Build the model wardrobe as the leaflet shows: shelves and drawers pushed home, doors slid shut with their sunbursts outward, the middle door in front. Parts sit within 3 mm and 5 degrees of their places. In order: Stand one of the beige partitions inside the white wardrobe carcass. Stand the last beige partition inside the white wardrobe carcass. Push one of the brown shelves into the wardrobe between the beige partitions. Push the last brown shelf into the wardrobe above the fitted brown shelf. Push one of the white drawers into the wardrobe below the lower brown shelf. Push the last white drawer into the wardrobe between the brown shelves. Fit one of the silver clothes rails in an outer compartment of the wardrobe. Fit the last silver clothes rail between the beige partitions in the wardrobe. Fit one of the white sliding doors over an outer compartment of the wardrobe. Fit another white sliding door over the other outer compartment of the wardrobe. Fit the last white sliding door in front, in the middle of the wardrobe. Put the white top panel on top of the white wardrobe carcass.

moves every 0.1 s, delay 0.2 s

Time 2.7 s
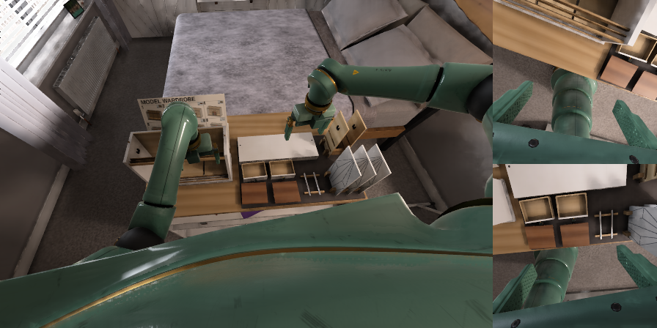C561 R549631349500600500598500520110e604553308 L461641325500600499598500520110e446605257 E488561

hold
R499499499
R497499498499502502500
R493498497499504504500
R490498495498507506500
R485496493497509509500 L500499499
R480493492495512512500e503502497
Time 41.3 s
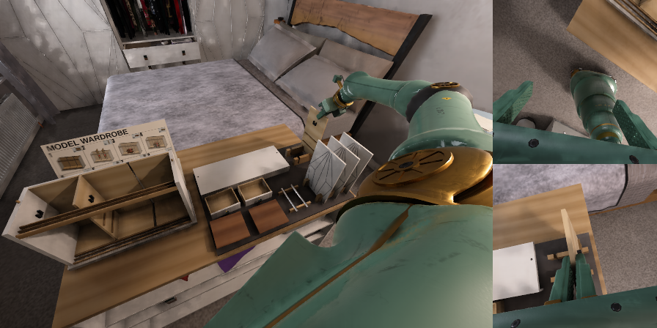C546 R581612429479584551592500538006e593548331 L390591249501600499574500567110e377540178 E457546

R492461501
R482460502500502500500
R473458503
R467457504501503501500
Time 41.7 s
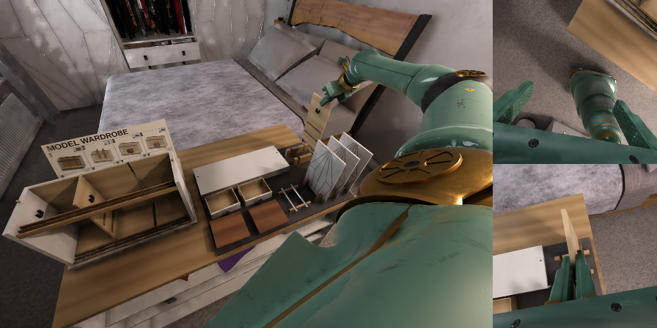C546 R579596429479584550592500539006e595542329 L390591249501600499574500567110e376540178 E457546

R465458504501503501500
R465458503501503501500
R465459503500502501500
R463460500500502501500
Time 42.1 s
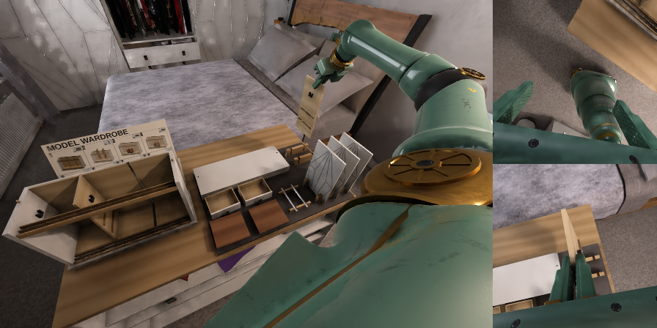C546 R566578430482584551594499534006e592542332 L390591249501600499574500567110e377540178 E457546

R461462497501503500500
R459465491501503500500
R458469486500503501500
R457475481500503501500
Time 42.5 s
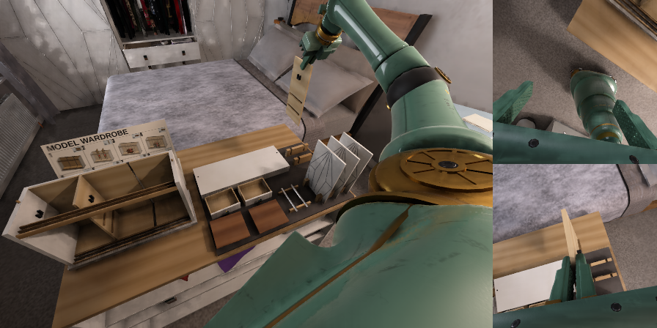C546 R551562430484584552595500530006e582544339 L390591249500600499574500567110e377540178 E457546

R457480477501503500500e488495506
R457485472500503500500e491494504
R456489468500503501500e489496505
R458493466
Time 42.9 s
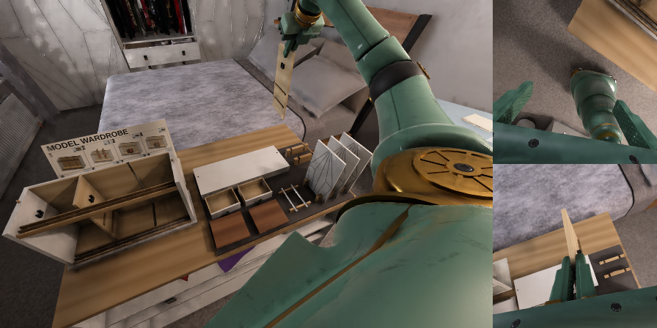C546 R533550423486583553597500526006e575542342 L390591249501600499574500567110e377540178 E457546

R459497465499502500500
R460500463499502500500
R460501462499502501500
R460502461499502501500
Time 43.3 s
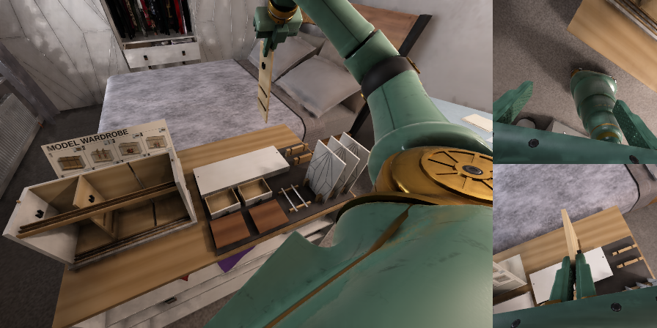C546 R515547409488583554598500521006e571541344 L390591249501600499574500567110e377540178 E457546

R461502462499502500500
R462502463499502500500
R464501465499502500500
R471501471499502500500
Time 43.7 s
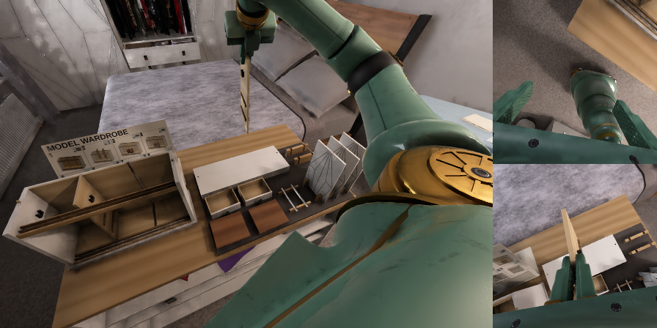C546 R498547394490583555598500518006e563539347 L390591249501600499574500567110e377540178 E457546

R480501479
R490500489
R497500496
hold
